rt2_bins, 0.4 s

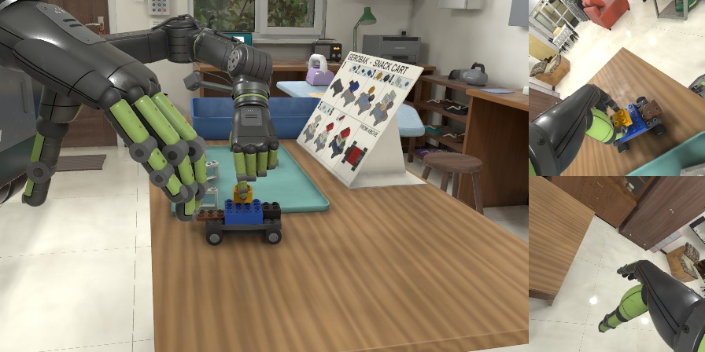R 402 -423 1046, 1 0 -100, 100 0 1, 96, tips 15 -12 123, 21 106 124, 4 106 125, -13 107 122, -28 104 102. L 462 51 886, 0 -1 -100, -13 99 -1, 16, tips 15 -24 124, 16 -65 125, 6 -45 63, -10 -42 56, -22 -41 51. Base. Camera 528 -783 1180, -4 95 -31, 100 4 2

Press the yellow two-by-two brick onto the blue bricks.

0 128 128 128 128 128 128 0 128 128 128 128 128 128 128 128 128 128 128 128 128 128 128 129 127 123 130 127 130 253 128 128 128 128 128 128 128 128 128 128 128 128 128 128 128 128 128 128
